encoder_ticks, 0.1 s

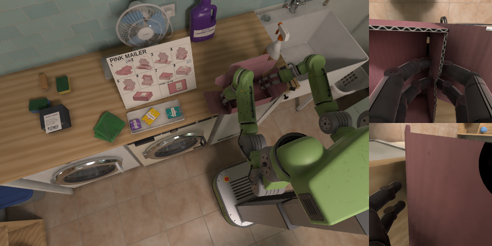R joints 12 -26 86 41 88 -121 -55, 503 -106 977, 15 70 -70, -8 71 70, 88, tips 18 -52 147, 18 52 147, -18 52 147, -18 -52 146. L joints -14 -14 69 55 46 -135 -29, 507 111 930, 8 6 -99, 4 100 7, 0, tips 18 9 145, 18 -5 146, -18 -5 146, -18 9 146. Torso joints 753. Base. Camera 64 549 2021, 34 -14 -93, -34 -94 2
2187,1747,3025,2514,3044,677,1425,88,18,-52,147,18,52,147,-18,52,147,-18,-52,146,1888,1894,2833,2668,2569,508,1718,0,18,9,145,18,-5,146,-18,-5,146,-18,9,146,753,0,0,2048

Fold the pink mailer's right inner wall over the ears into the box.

2204,1754,3013,2510,3048,670,1402,89,18,-53,147,18,52,147,-18,52,147,-18,-53,146,1889,1896,2824,2667,2564,515,1714,0,19,-2,141,16,5,142,-20,6,141,-20,-4,140,753,0,0,2048
